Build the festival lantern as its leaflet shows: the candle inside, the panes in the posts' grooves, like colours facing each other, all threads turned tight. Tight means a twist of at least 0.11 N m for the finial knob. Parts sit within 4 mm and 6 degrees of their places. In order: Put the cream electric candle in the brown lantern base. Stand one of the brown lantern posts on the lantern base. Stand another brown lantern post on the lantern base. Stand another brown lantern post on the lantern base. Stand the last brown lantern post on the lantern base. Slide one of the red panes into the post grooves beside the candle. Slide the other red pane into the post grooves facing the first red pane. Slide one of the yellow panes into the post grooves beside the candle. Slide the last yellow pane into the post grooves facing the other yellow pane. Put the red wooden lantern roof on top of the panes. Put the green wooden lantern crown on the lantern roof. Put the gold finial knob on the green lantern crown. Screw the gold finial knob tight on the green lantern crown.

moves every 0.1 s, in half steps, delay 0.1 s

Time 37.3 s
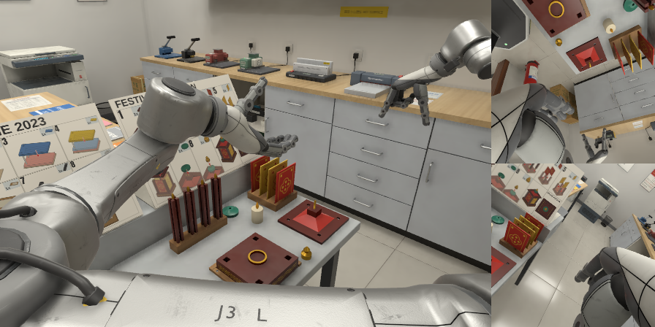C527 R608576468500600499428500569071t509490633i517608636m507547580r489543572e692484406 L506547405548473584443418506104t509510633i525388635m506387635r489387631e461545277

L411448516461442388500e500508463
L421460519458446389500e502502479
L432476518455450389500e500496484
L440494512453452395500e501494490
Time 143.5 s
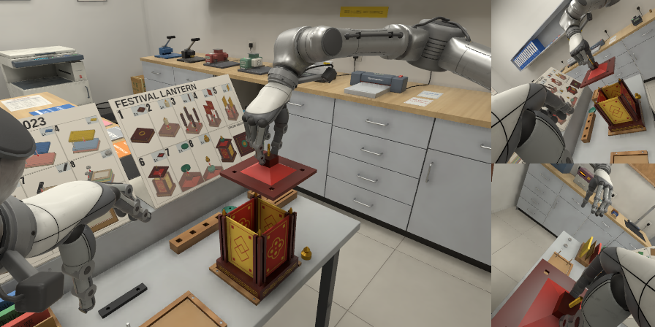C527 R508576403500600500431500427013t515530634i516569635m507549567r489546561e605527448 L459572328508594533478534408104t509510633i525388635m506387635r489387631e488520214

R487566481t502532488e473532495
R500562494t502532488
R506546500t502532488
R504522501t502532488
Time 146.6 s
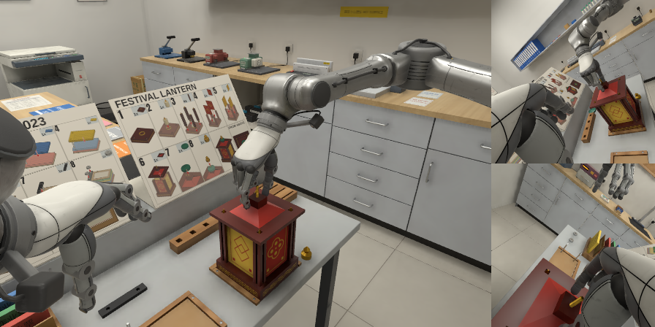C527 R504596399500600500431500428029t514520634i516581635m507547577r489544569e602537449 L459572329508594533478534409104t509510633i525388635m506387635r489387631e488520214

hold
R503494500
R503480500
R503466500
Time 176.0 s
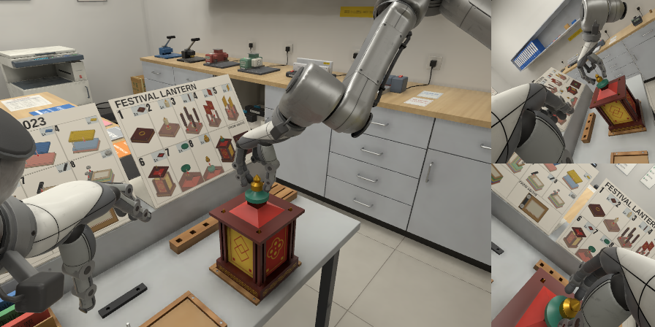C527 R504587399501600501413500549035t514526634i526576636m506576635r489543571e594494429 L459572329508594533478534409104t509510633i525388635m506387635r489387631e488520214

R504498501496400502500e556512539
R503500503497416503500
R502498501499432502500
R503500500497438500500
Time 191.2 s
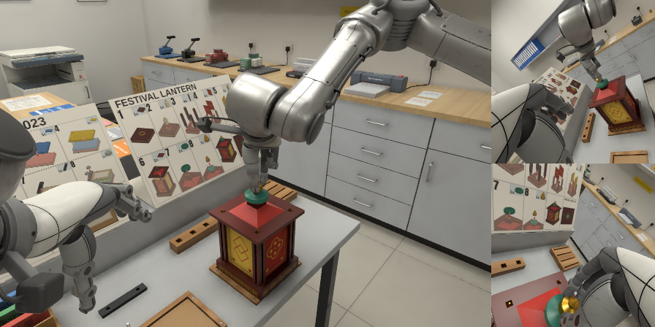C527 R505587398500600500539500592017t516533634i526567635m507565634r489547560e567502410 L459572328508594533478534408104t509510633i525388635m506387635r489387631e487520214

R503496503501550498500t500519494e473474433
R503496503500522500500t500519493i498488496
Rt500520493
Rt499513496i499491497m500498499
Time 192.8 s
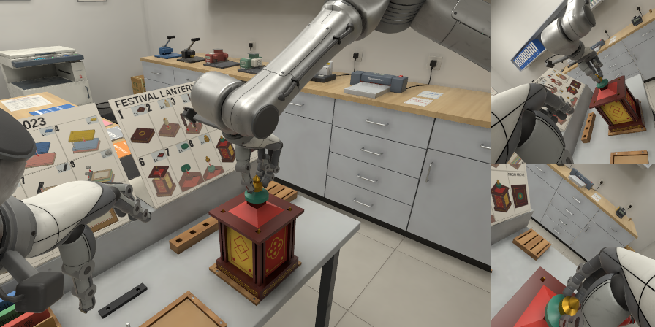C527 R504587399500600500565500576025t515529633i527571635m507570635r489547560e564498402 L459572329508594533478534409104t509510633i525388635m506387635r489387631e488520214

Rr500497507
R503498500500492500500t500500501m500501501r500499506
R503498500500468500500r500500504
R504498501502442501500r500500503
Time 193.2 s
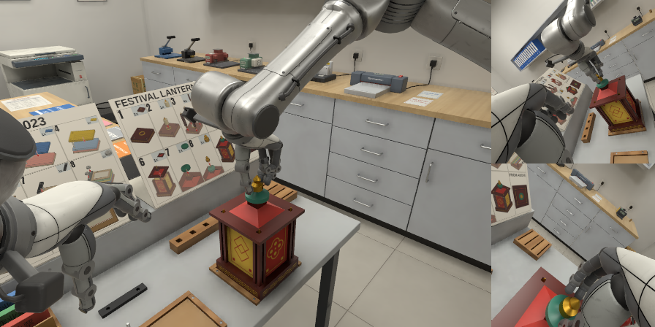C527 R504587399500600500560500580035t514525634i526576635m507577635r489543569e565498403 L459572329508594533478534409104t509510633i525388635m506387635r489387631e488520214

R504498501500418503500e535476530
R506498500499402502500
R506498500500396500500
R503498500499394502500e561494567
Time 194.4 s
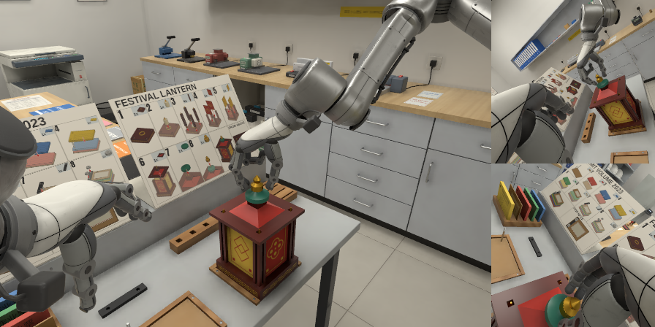C527 R505587399501600501400501503034t514526634i526576635m507576635r489543571e601496434 L459572329508594533478534409104t509510633i525388635m506387635r489387631e488520214

R503498500497448500500
R502496501499452502500e471438439
R499494504500462503500e480472468
R500496500502468501500
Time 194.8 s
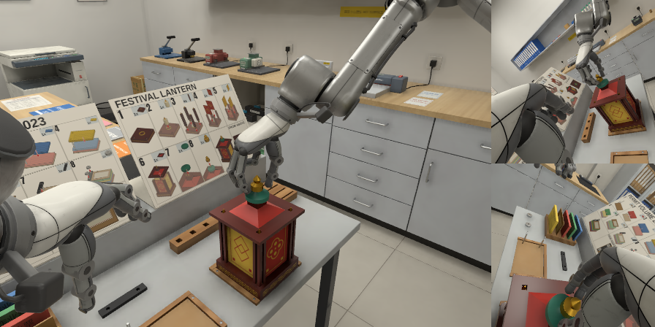C527 R504587399500600500406500465034t514526634i526576635m507576635r489543571e598487427 L459572329508594533478534409104t509510633i525388635m506387635r489387631e488520214

R507502498501470498500
R506500502498470499500
R506498502498470499500
R504498498500470500500
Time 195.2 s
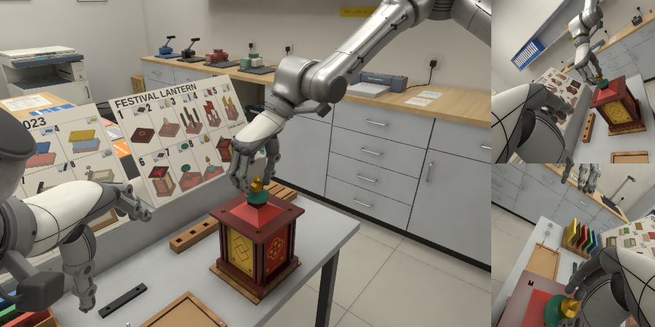C527 R504587399500600500417500445034t514526634i526576635m507576635r489543571e601502438 L459572329508594533478534408104t509510633i525388635m506387635r489387631e488520214

R503498497500466500500
R503500500501440498500e475586523
R502500501501410498500
R502500501498396499500e428592489
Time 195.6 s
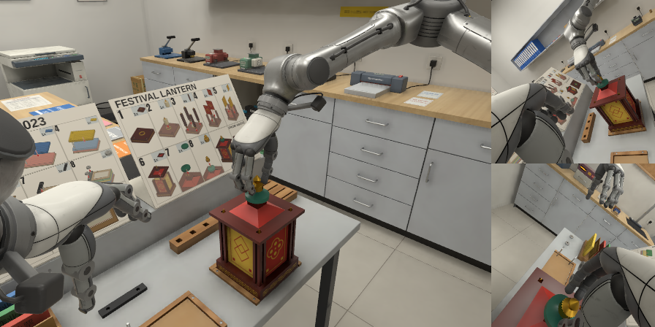C527 R504587399500600501444501417034t514526634i526576635m507576635r489543571e597519443 L459571328508594533478534409104t509510633i525388635m506387635r489387631e488520214

R503500500498396499500
R503498497498394499500e406550450
R503498497501398498500
R503498497503414497500e420516437
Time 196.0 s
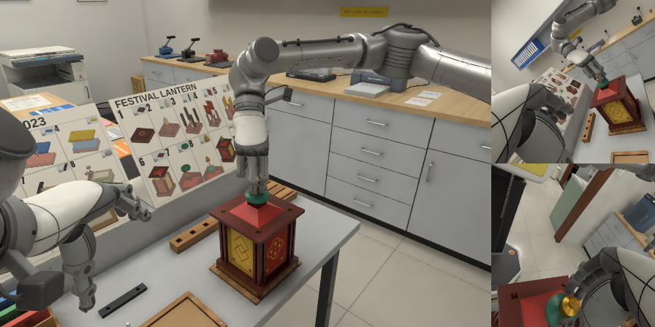C527 R504587399499600499520499402034t514526634i526576635m507576635r489543571e580530435 L459572329508594533478534408104t509510633i525388635m506387635r489387631e488520214

R503500500503434497500
R502500501504462498500
hold
R504498501503498500500
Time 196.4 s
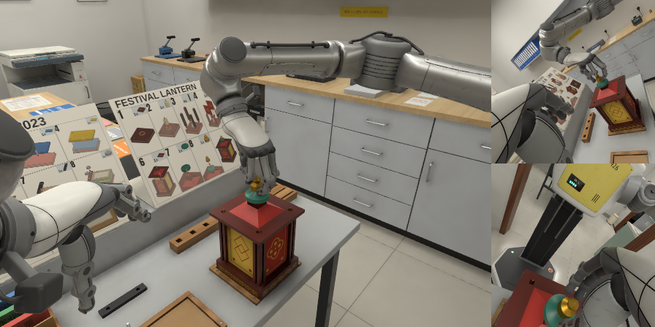C527 R504587399500600499557499418034t514526634i526576635m507576635r489543571e572531428 L459572329508594533478534409104t509510633i525388635m506387635r489387631e488520214

hold
Rt500502500i500499500m500498500
Rt501506500i500496500m500495500
Ri500492500m500495500
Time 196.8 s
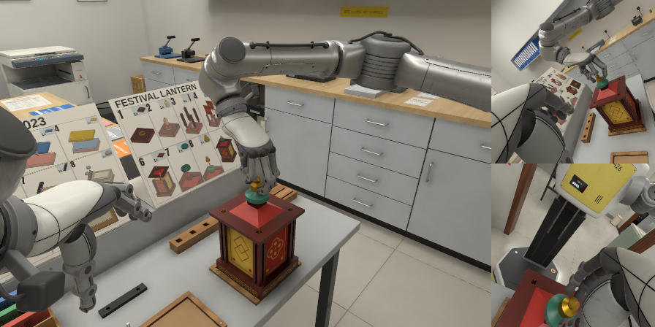C527 R504587399500600500557500418033t515527634i526575635m507575635r489543571e572531428 L459572329508594533478534409104t509510633i525388635m506387635r489387631e488520214

Rt501505500i500496500m500495500
Rt501505500i500496500m500495500
Rt500503499i500499500m500499499
Rt501514495i499494498m500495497r500500498
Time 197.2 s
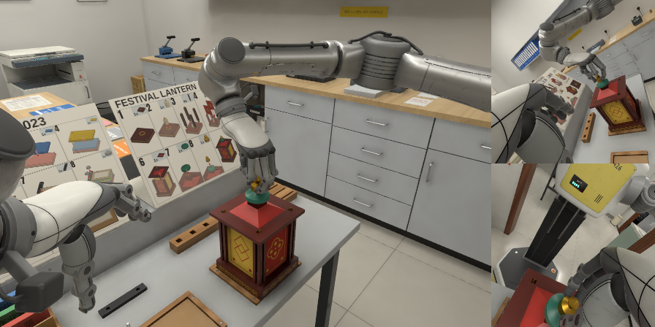C527 R504587399500600500557500418021t515532635i526569635m507569636r489543571e572531428 L459572329508594533478534409104t509510633i525388635m506387635r489387631e488520214

Rt502525491i498489496m499490495r500500497
R503498500500504500500t503528489i498486495m499487495r500500497
R503498500500526500500t502527489i498485495r500500497
R504498501500554500500t503528489i497484495m500487495r500500497e532494530
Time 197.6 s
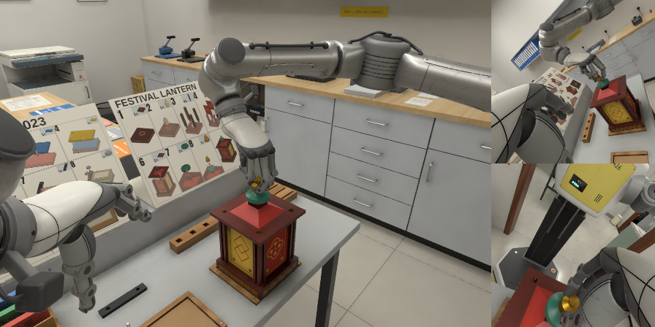C527 R504587399500600500554500416016t516535633i526569635m506567634r489543568e573531430 L459572329508594533478534409104t509510633i525388635m506387635r489387631e488520214

R504498501500578500500t502528489r500501497
R504498501502596501500t502527489m500488495r500501497e575478553
R504498501500604503500t502526490i497485495m500490496r500501497e585464551
R504498501497606503500t501523491i498486495m500491496r500501497
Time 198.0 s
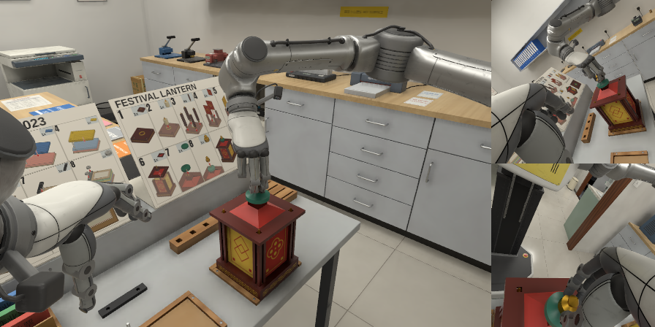C527 R504587399501600501495501400016t516535634i526568635m506566634r489544564e589525440 L459571329508594533478534409104t509510633i525388635m506387635r489387631e488520214

R503498500497606503500t501522492i498487496m500492497e574428521
R503498500500600503500t501520493i498488496m500493497r500501498
R504498498500576503500t501520493r500501498
R504498498497550503500t501519494i498489497r500501499e510428472
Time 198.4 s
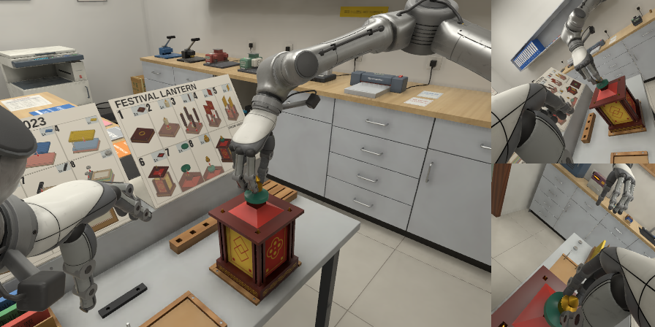C527 R504587399501600501428501431017t516535634i526568635m506566634r489546561e601507440 L459571329508594533478534409104t509510633i525388635m506387635r489387631e488520214

R503498500499540502500t500519494m501494498
R503500500500538503500t500515495i498491497m501495498
R502498501500536503500t500517494i498490497e480420436
R504498501502536501500t500518494e485444453
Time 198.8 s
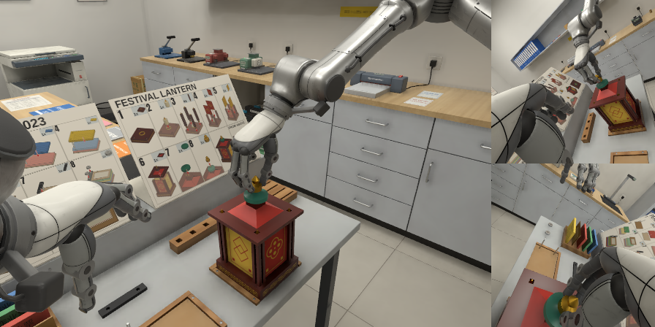C527 R504587399500600500410500456017t516534634i526568635m507567634r489546560e599490429 L459572329508594533478534409104t509510633i525388635m506387635r489387631e488520214

R507500498501536498500t500514496i498492498m500496499e503498500
R508500496500538500500t500516495i498491497m500495498
R503500503499540502500t500518494i498490497m500494498
R503500503499540502500t500520493i498489496m500493497e501534524
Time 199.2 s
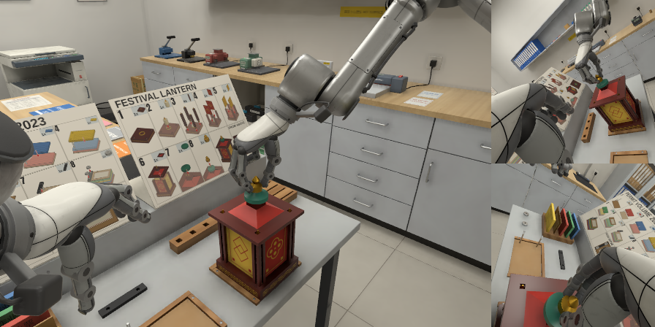C527 R504587399501600500401501483017t516534634i526568635m507567634r489546560e602494433 L459572329508594533478534409104t509510633i525388635m506387635r489387631e487521214

R501498498499544502500t500520493
R501500496500568500500t500520493e476520501
R501500498500592500500t500521493i497489496m499493497e453502476
R503498500502602501500t501522492i497488496m499492497
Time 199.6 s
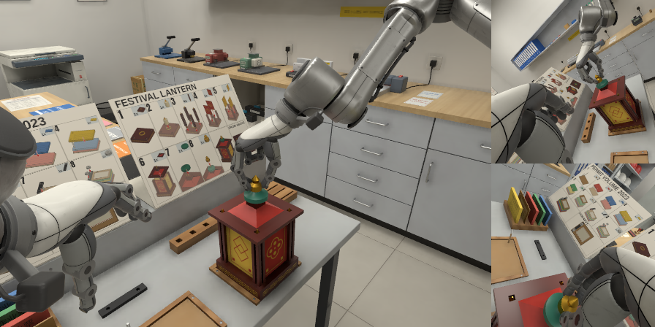C527 R504587399500600499404501527017t516534634i526568635m507567634r489546560e597497433 L459572329508594533478534408104t509510633i525388635m506387635r489387631e488520214

R503498500503604500500t501522492e424480435
R503500500501606498500t501523492i498487496
R503498500501606498500t501523492e418484417
R504498498501604498500t500523492
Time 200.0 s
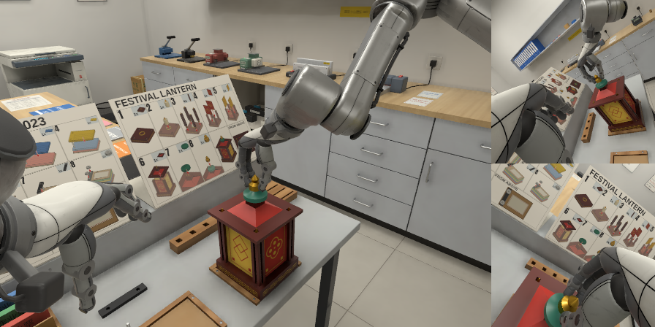C527 R504587399499600499452501588017t516534634i526568635m506566634r489546560e581493419 L459572328508594533478534408104t509510633i525388635m506387635r489387631e487520214

R504498498503604497500t500522492e426500417
R504500498503606497500t500521492e431508418
R504498498501602498500t500520493i497488496m500493497
R504498498500588497500t500520493
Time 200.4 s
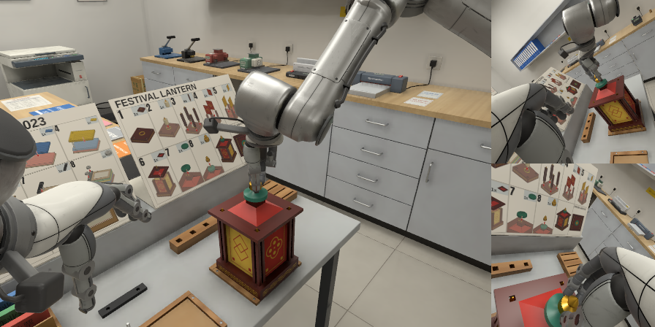C527 R504587399499600500528500596017t516535634i526568635m506566634r489546560e568494404 L459572329508594533478534409104t509510633i525388635m506387635r489387631e487520214

R504500498500568497500t500520493e463526466
R504500498498538499500t499520493i498488496m501494498
R504498498t499520493
Rt499517494i499489496m501495498
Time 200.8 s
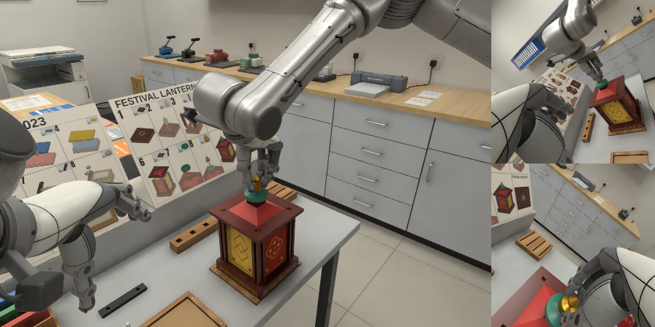C527 R504587399500600500565500576017t516535634i526568635m506567634r489546560e564497401 L459572329508594533478534409104t509510633i525388635m506387635r489387631e488520214

Rt498513496i499491497m500497499
Rt499510497i499493498
Rt500504499i499498500m500499500
Rt500501500i499500500m501500500
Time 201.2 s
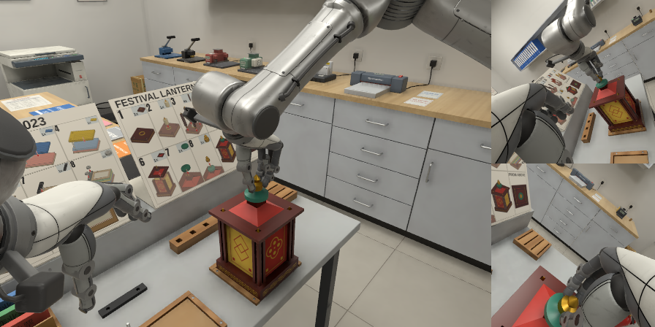C527 R504587399500600500565500576019t516533634i526569635m507567635r489546560e564497401 L459572329508594533478534409104t509510633i525388635m506387635r489387631e488520214

Rt500500499i499501500m500501500
Rt500500499
Rt500500499i500501500m500501500
Rt500498500i500503500m500503500
Rt499494501i500507500m500508500r500499503
Rt499493501i500505500r500498506
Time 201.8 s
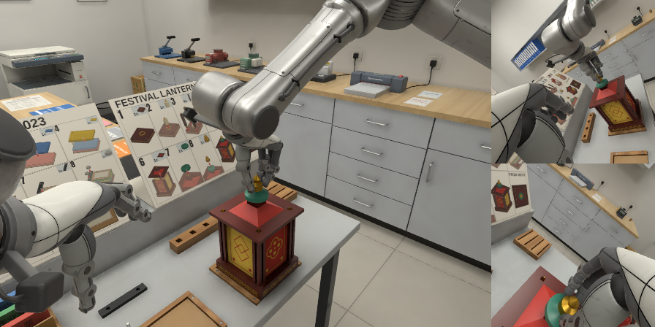C527 R504587399500600500564500576027t515530634i526573635m507572635r489546561e564497401 L459572329508594533478534409104t509510633i525388635m506387635r489387631e487520214

Rt499495500r500497507
R503498500500496500500t500498500r500499507
R503498500500474500500
R503498500500448500500r500500503
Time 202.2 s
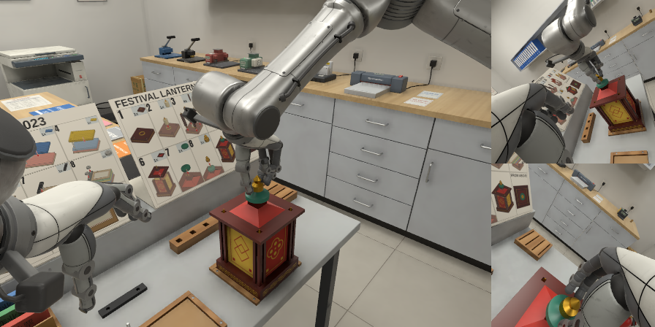C527 R504587399500600500558500582035t514525634i526576635m507577635r489544570e565496401 L459572329508594533478534409104t509510633i525388635m506387635r489387631e488520214

R504498501502424501500
R504498501500406503500e543476539
R506498500499400502500
R506498500500398500500
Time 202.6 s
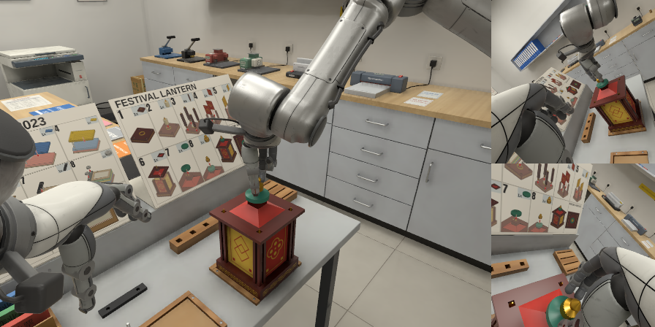C527 R504587399500600500496500600035t514525634i526576635m507577635r489543571e574491409 L459572329508594533478534409104t509510633i525388635m506387635r489387631e488520214

R504498501499396502500e564500570
R504500501499396502500
R506500500499398502500
R504500501497398500500e573526575
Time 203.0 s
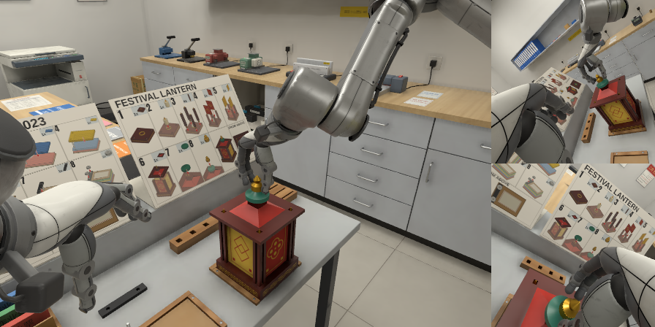C527 R504587399501600501426500568035t514525634i526576635m507577635r489543571e589493425 L459572329508594533478534409104t509510633i525388635m506387635r489387631e488520214

R503498503496398502500
R504498501496398502500e558514543
R504500501497402500500
R504500498497408500500e495446459
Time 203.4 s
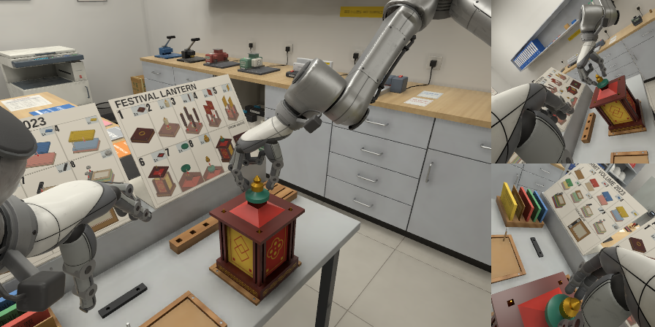C527 R505588399502600501400502498035t514525634i526576635m507577635r489543571e600494433 L459571329508594533478534409104t509510633i525388635m506387635r489387631e488520214

R500500497496424502500
R495490503498446506500e427400351
R495484506500458506500e449456412
R506496502500460500500e475508487
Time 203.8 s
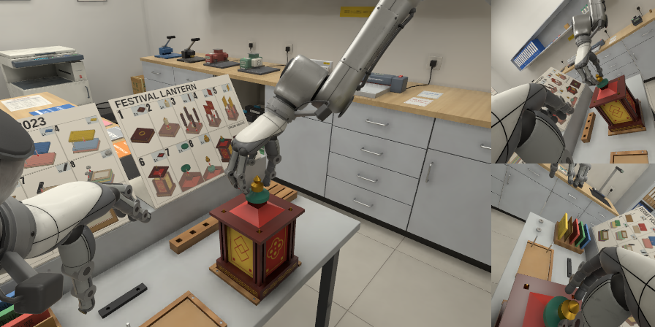C527 R503587398499600501412499452036t514525634i526576635m507577635r489543571e590477411 L458572328508594533478534409104t509510633i525388635m506387635r489387631e488520214

R509502508498458499500e485530518
R505502507498438499500e473542522
R503500500498414499500e460560526
R503502497500400497500e455584538
